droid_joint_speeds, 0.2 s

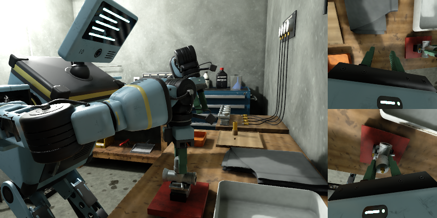R joints 122 22 -80 85 89 -100 -151, 561 -94 108, 1 0 -100, 56 -83 1, 34. L joints 127 36 -68 101 -97 102 53, 558 161 222, 32 -6 -94, -18 -98 1, 44. Torso joints 343. Base. Camera 760 -640 376, -40 90 -18, 91 40 -3

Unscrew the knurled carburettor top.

[0.00, 0.00, 0.00, 0.00, 0.00, 0.00, -0.02, 0.55, 0.00, 0.00, 0.00, 0.00, 0.00, 0.00, 0.00, 0.60, 0.000, 0.000, 0.000, 0.00]
